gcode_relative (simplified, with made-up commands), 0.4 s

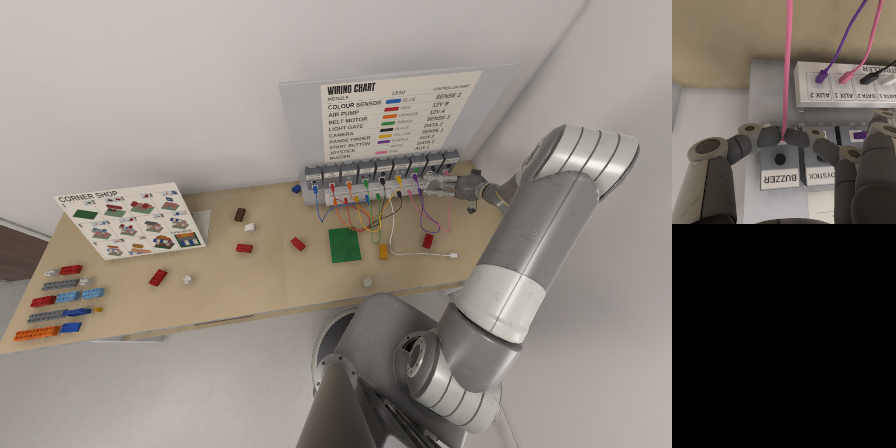R 760 125 178, 51 60 -61, -73 68 7, 2, tips 0 -15 156, 30 118 163, 0 10 157, -30 122 159. Base. Head 33 62. Camera -6 192 923, 39 26 -88, 54 -84 0

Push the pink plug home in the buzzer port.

G91 G1 X5.6 Y6.1 Z0.2 A0.0 B0.0 C0.0 S8.6
M100 (thumb) 0.0 0.9 1.7
M100 (index) 0.0 -0.1 0.8
M100 (middle) 0.0 2.2 2.7
M100 (ring) 0.0 0.0 -1.4
M100 (base) -0.1 0.0 -0.1
